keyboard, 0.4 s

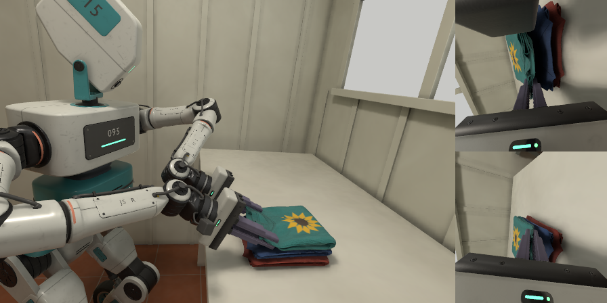R 137 370 510, 89 44 14, -43 90 -7, 8. L 116 369 643, 89 44 14, -43 90 -7, 9. Base. Camera 434, 3 29 96, 100 -9 0

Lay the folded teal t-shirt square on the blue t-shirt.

R> a1 f1 x2 L> a1 x1
